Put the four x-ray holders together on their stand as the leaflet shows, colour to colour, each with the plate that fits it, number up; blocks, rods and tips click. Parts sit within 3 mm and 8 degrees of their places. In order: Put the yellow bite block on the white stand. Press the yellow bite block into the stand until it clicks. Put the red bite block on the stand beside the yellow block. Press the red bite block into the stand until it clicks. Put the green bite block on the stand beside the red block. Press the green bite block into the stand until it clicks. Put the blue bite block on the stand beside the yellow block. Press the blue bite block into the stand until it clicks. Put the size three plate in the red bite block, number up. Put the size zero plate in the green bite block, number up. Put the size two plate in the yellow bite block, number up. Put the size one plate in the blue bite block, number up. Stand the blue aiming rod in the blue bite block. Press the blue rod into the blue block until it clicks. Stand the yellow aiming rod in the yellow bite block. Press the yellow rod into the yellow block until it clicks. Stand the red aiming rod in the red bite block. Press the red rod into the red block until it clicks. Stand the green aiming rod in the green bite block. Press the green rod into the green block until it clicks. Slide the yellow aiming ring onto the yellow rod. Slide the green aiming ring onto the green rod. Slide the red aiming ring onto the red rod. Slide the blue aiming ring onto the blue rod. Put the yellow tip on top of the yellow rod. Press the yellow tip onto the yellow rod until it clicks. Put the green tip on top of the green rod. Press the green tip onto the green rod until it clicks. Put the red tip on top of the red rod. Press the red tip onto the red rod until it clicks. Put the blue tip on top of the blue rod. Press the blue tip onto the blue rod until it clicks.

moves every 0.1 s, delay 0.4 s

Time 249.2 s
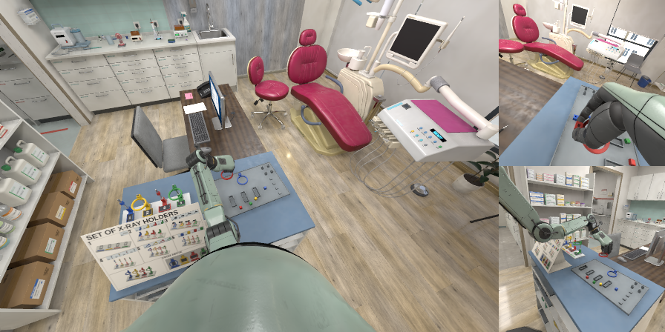C551 R462691405488594531594501533003t520539649i522570651m508553583r486550574e479649296

R452490478499501500500
R452491478
R451492478
R451493478499500500500
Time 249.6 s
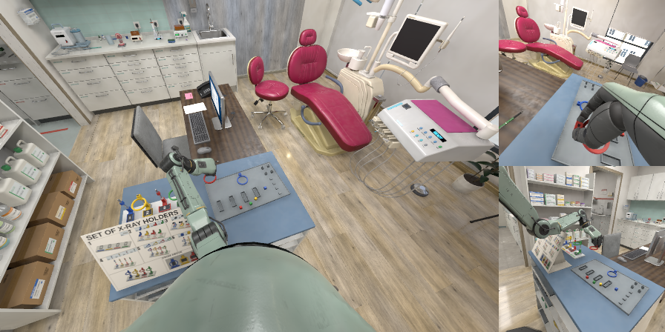C551 R441687395489595531595500532003t520539649i522570651m508553583r486550574e469647294

R451493478499501500500
R451494478499501500500
R451495478
R451497478499500500500
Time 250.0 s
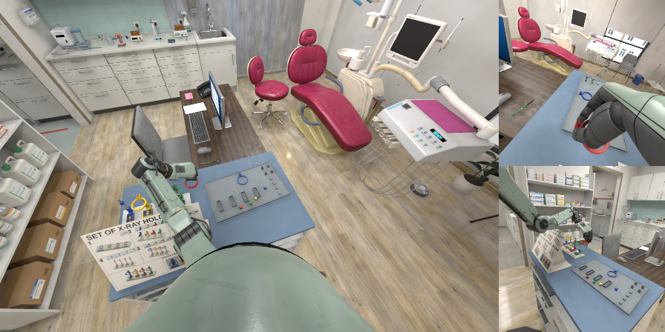C551 R420683384490595530595500531003t520539649i522570651m508553583r486550574e457642293

R453499479
R459502481499500500500
R472506487
R485507493
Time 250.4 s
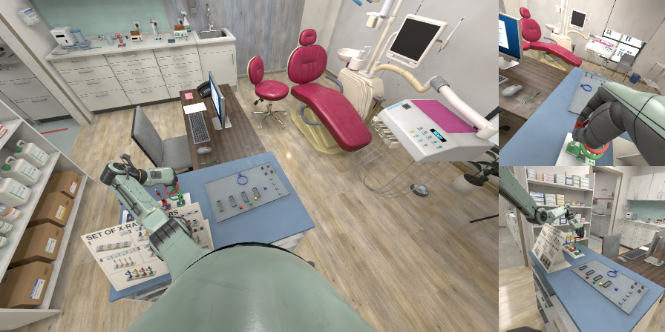C551 R398681374491595530595499530003t520539649i522570651m508553583r486550574e443632291

R495505497499500501500
hold
hold
hold
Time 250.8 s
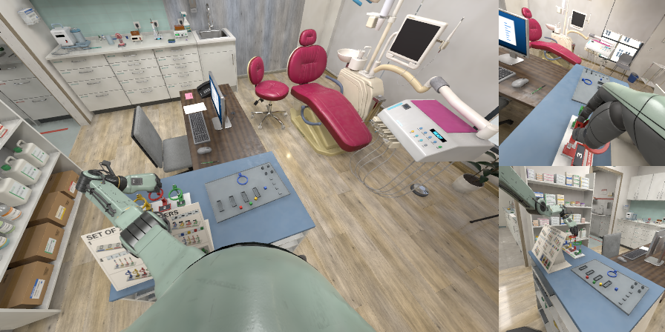C551 R386684368492595529595499530003t520539649i522570651m508553583r486550574e434621291

R500500500501501501500
R501501500502501502500
R501503499
R501504499
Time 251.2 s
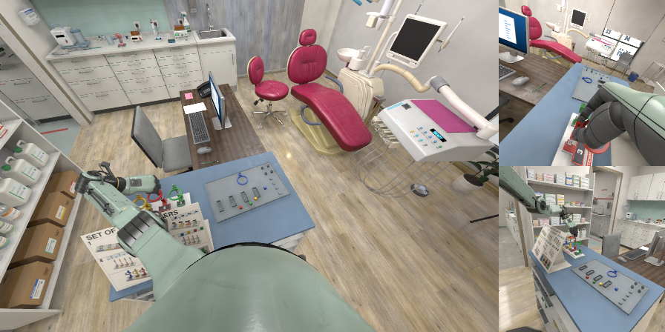C551 R385684368491595529596500530003t520539649i522570651m508553583r486550574e433621291

R500504500
R500505500
R500507500
R501509500
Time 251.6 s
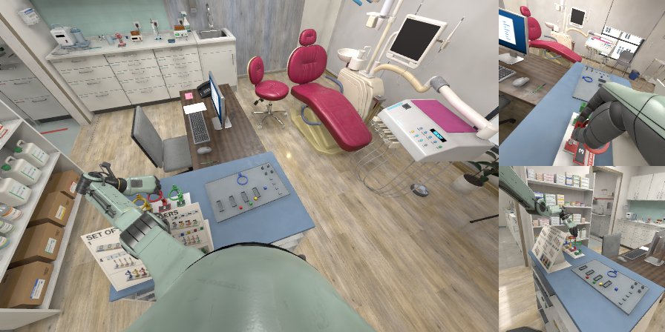C551 R385685368490595530596501529003t520539649i522570651m508553583r486550574e434623290

R501509500
R500510500
R500509500
R500507500
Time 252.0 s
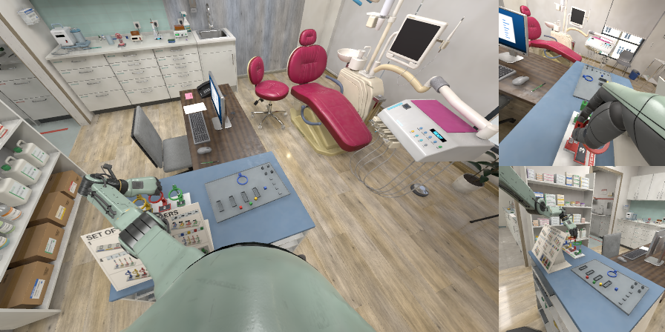C551 R385688368490595530596501529003t520539649i522570651m508553583r486550574e434622291

hold
hold
hold
R500500500
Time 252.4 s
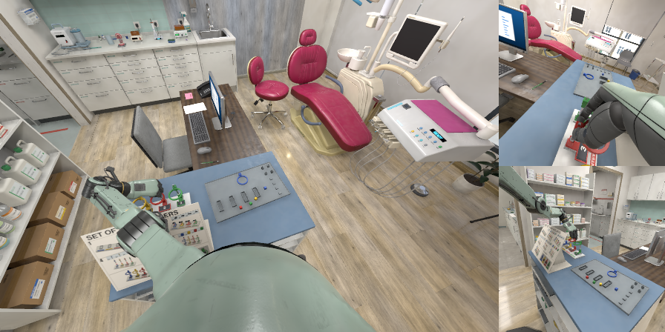C551 R386692368490595530596501529003t520539649i522570651m508553583r486550574e433621291

hold
Rt500504499i500497499
Rt500501500i500499500
R500501500t500499500i500501500
hold
R500501500t500499500i500501500
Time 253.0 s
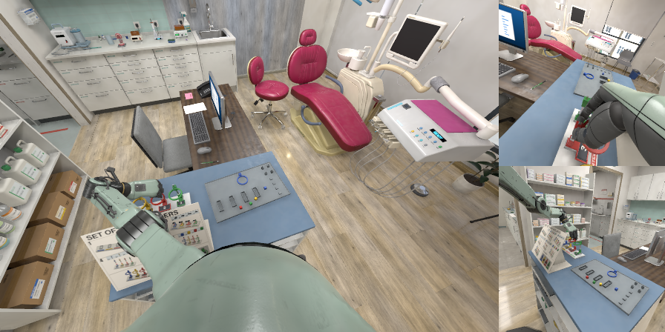C551 R385692368490595530596501529003t520539649i521570651m508553583r486550574e433620291

Rt500499500
R500498500t500497500i499503500
R500490499t500494500i499507499m500500502r500500502
R501482500t500493500i499508499m500500503r500499503
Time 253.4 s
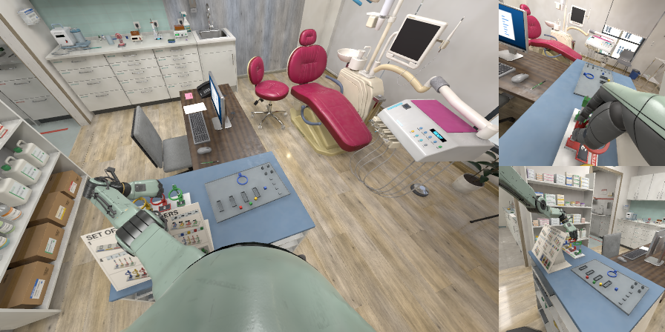C551 R385693368490595530596501529005t519538649i521572651m508553583r486550574e433620292

R504478502500498500500t500496499r500499504
R508479504499494500500t500499500m500500503r500499503
R514486507497488499500t500501500r500500502
R519492511496484498500t500501500m500500502
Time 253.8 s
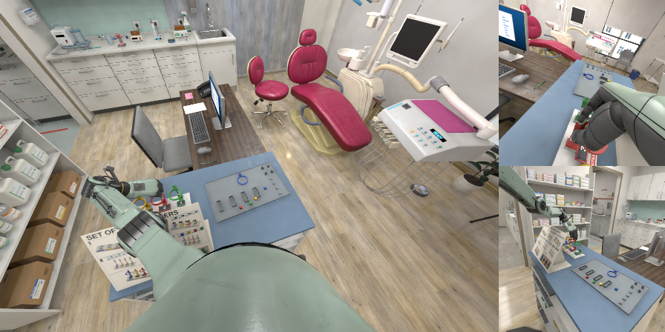C551 R385689368490595530596501529014t519533649i521577650m508553585r486549576e434622291

R524495513495481497500m500500502r500500501
R527496515495476496500
R530497516495473495500
R532498517495472495500i500499500
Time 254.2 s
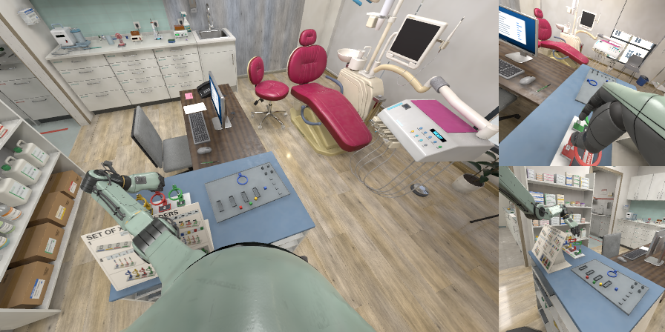C551 R391682371486596525590501544016t519532649i520581650m508553588r486549579e442632289

R532498518496472494500
R532498518497471493500
R531499517497471493500
R531500517497471493500
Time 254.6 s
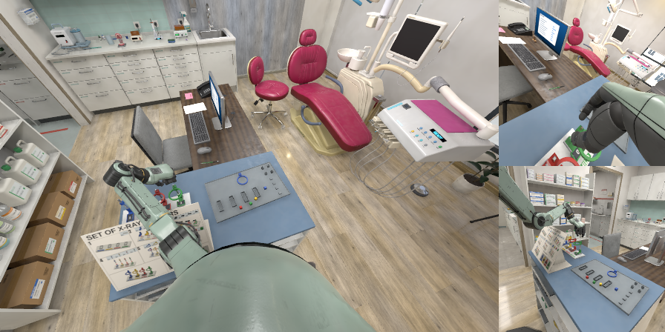C551 R403680377486598511566501575015t519532649i520581650m508552589r486548580e456643289

R531500516498471493500
R531500516500471493500
R531501516501471492500
R531500516501471492500
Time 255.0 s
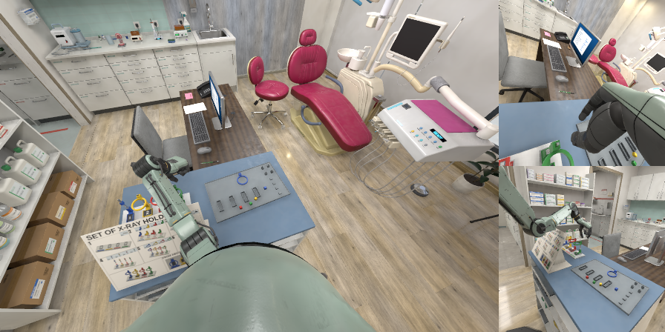C551 R417680385494600501527500596015t519532649i520580650m508552589r486548580e468649290

R531501515502471493500
R531502515502472493500
R531502515503472493500
R530501515504472494500
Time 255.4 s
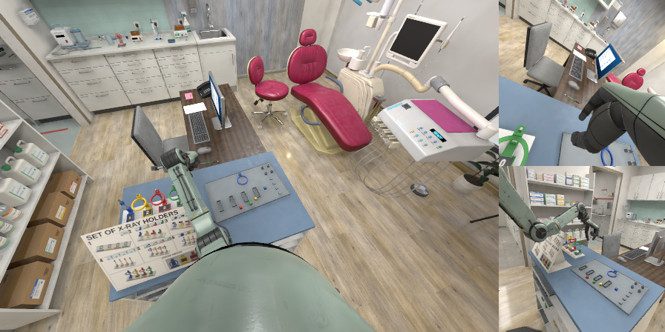C551 R431680392506600502483500599015t519532649i520580650m508552589r486548580e478651292

R530502513505473495500
R531502513505473495500
R531503513505472495500
R532503514506472496500
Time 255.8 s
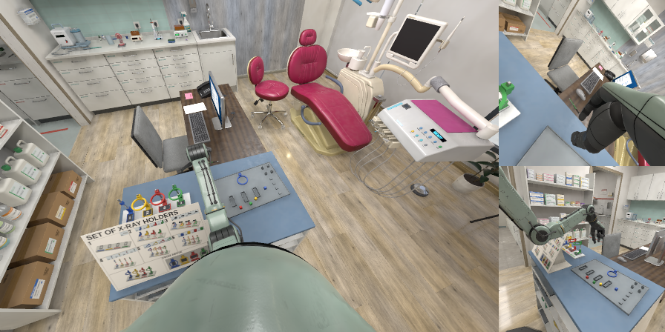C551 R445681399514598511443499582015t519532649i520580650m508552589r486548580e486652295

R532504514506472497500
R531504514507473498500
R531504514507473498500
R531506513507474499500
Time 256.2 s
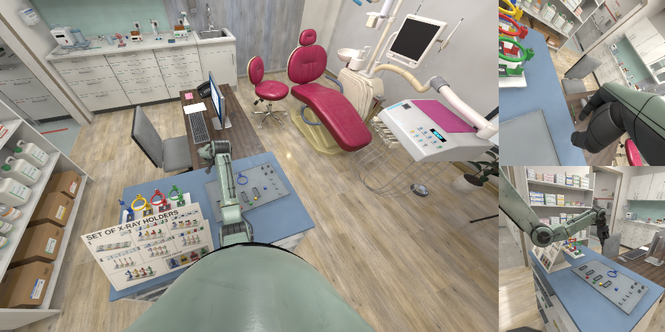C551 R458682406513596525414498551015t519532649i520580650m508552589r486548580e494650299

R531506513507474500500
R530507513506475500500
R526507512505478500500
R523507510505481500500
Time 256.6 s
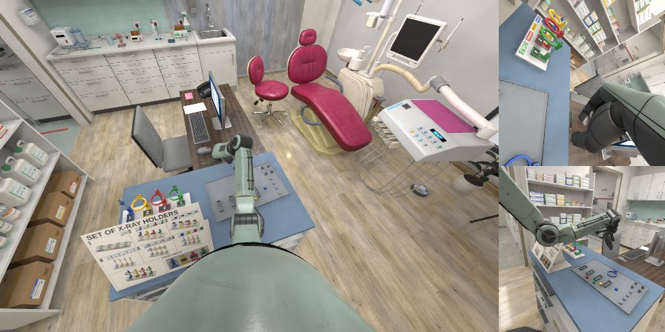C551 R471683413502592539401497512015t519532649i520580650m508552589r486548580e503646307

R520508509504484501500
R514510506503488501500
R510512504502492500500
R505508502501496500500
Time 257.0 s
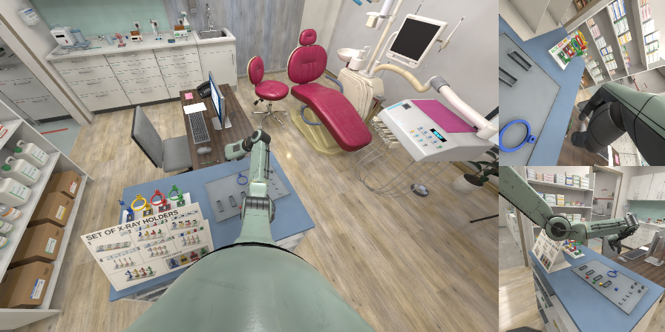C551 R482687418487588545403497478015t519532649i520580650m508552589r486548580e511635318

hold
hold
hold
hold
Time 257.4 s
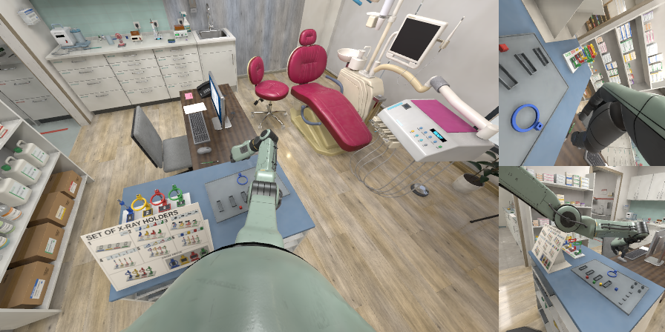C551 R486691420479586546407497465015t519532649i520580650m508552589r486548580e515627325

R500501500
R500505500e500504501
R500512500e500511501
R500519500e500517501
R500524500e500518501
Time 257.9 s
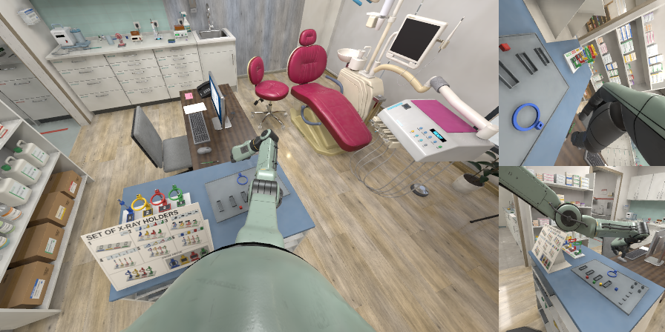C551 R487691421480586546406497465015t519532649i520580650m508552589r486548580e515627325

R500522500e500518501
R500518500e500518501
R500517500e500519500
R500518500e500519500
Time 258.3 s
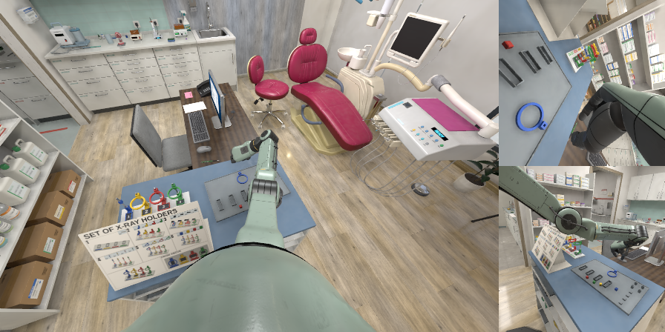C551 R487692420480587546406497465015t519532649i520580650m508552589r486548580e515627325

R500520500e500519501
R500519500e500519500
R500516500e500520500
R500510500e499519499
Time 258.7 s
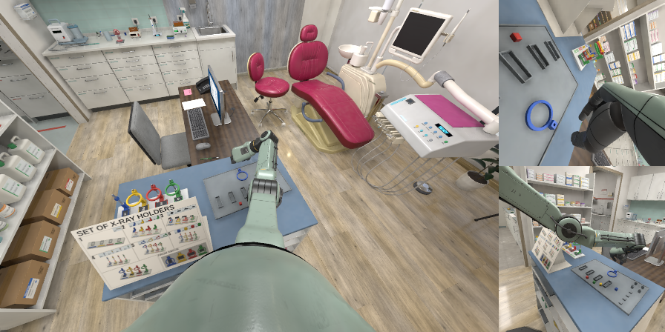C551 R487693420480587546406497465015t519532649i520580650m508552589r486548580e515627325

Re499511499
hold
hold
hold
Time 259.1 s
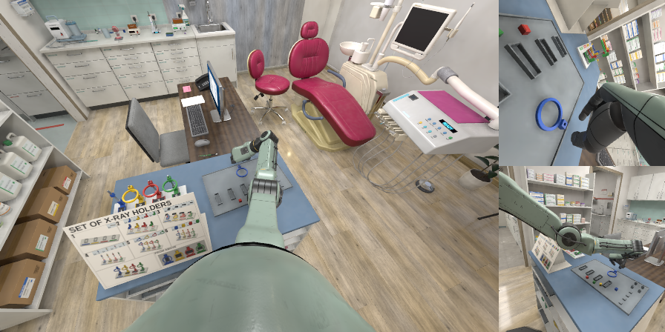C551 R487692420480587546406497465015t519532649i520580650m508552589r486548580e515627325

hold
R501505497500499500500
R502510494
R502514495
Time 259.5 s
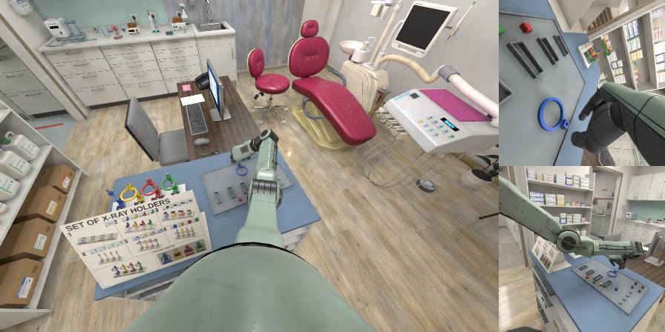C551 R487691421480587546406497465015t519532649i520580650m508552589r486548580e515627325

R501515498
R501513499
R500511500
R500506500
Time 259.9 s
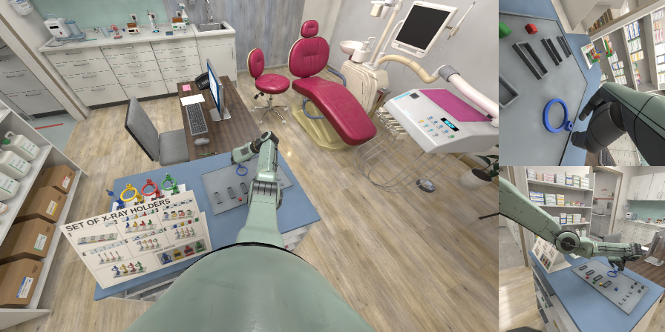C551 R487695419479587546407497464015t519532649i520580650m508552589r486548580e515628324

hold
hold
hold
Rt500504500i500496500
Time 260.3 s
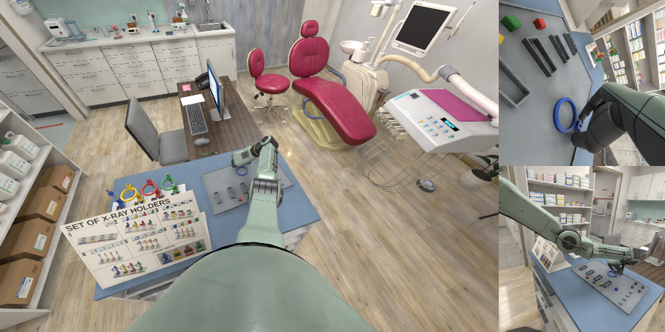C551 R487699419479587546407497464015t519532649i520580650m508552589r486548580e515626326

Rt500505500i500494500
Rt500505500
Rt501505500i501494500
Rt501505500i501494500
Rt501505500i501494500
Rt500501500i500498500
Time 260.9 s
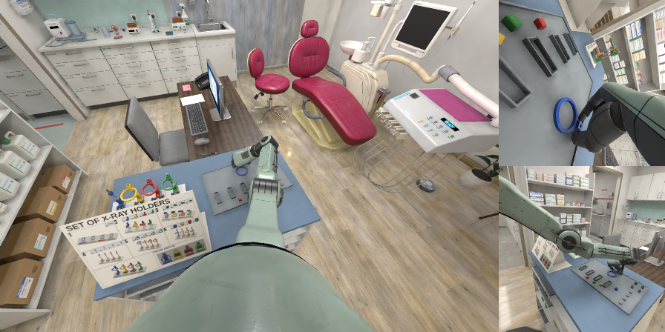C551 R487699419480587546407497464009t519536649i521576650m508552589r486548580e515626325

Rt500503499i500496499m500500498r500500498
R500498500m500500497r500500497
R500493500t501506499i501494499m500500496r500500497
R500492500m500500497r500501497
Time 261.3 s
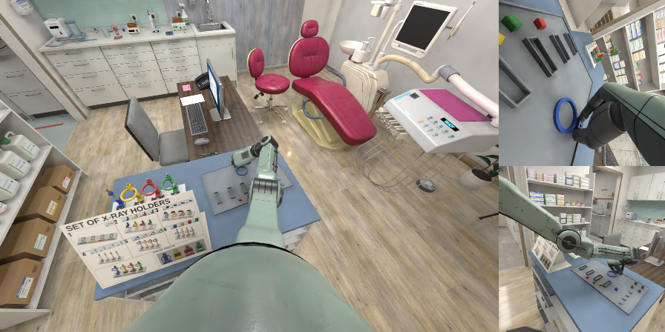C551 R487699419480587546407497464004t519539649i521571651m508553590r486548580e515626326

hold
hold
R500500500
hold
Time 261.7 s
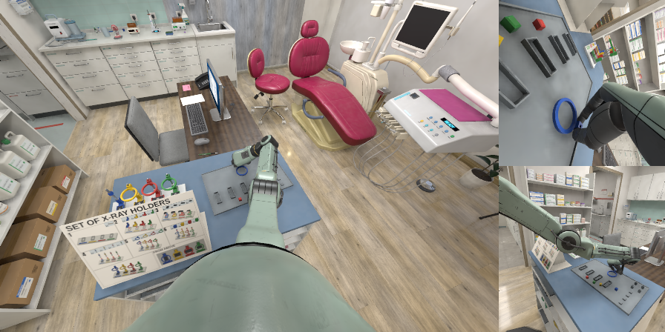C551 R487697419480587546407497464003t519539649i521571651m508553586r486548577e515627324

R500498500i501495498m500500499r500500499
R500491500e500489502
R500483500e500479502
R500476500e500475501
R500474499e500478500
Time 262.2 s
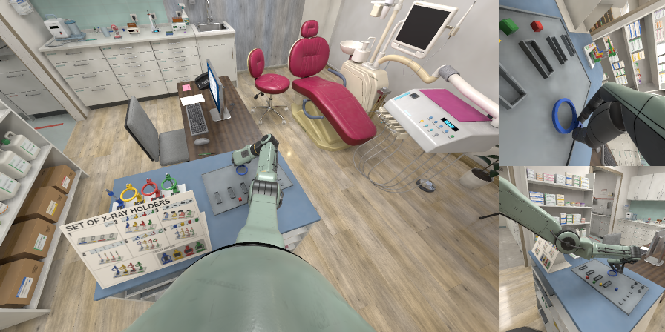C551 R487697419479587546407497464003t519539649i521570651m508553585r486549575e515627324

R500474500e500479500
R500477500e500478500
R500483499e500476502
R500491499e500484502
